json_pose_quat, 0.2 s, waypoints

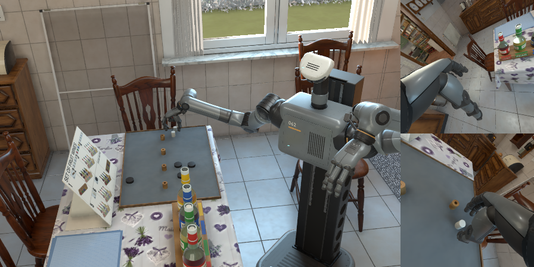R 105 -816 58, 0 1 -100, 43 -90 -1, 54, tips 17 12 123, 27 82 125, 6 82 124, -13 40 66. L 461 298 459, 1 -1 -100, -99 17 -1, 96, tips 17 13 122, 29 -106 123, 6 -107 125, -18 -107 121. Base. Camera 1533 725 1321, -62 -58 -53, -66 75 -4
{"right": {"position": [0.105, -0.816, 0.058], "rotation": [0.005, -0.976, -0.219, -0.001], "gripper": 0.054, "thumb": [0.017, 0.012, 0.123], "index": [0.027, 0.082, 0.125], "middle": [0.006, 0.082, 0.124], "ring": [-0.013, 0.040, 0.066]}, "left": {"position": [0.461, 0.298, 0.459], "rotation": [0.002, -0.644, 0.765, -0.006], "gripper": 0.096, "thumb": [0.017, 0.013, 0.122], "index": [0.029, -0.106, 0.123], "middle": [0.006, -0.107, 0.125], "ring": [-0.018, -0.107, 0.121]}, "base": [0.000, 0.000, 0.000]}

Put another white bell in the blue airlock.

{"right": {"position": [0.105, -0.816, 0.045], "rotation": [0.001, -0.976, -0.219, 0.004], "gripper": 0.039, "thumb": [0.017, 0.022, 0.123], "index": [0.026, 0.074, 0.125], "middle": [0.006, 0.074, 0.124]}}
